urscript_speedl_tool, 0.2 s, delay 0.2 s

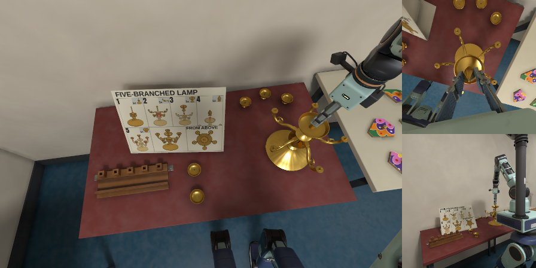R 352 525 297, -2 100 2, 77 1 63, 29. Base. Camera 814, -4 90 43, 100 4 0

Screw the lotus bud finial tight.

speedl(in_tool([0.000, 0.000, 0.000, 0.00, 0.01, 0.18]), a=5)
rq_move(255)
set_base([0.000, 0.000, 0.00])
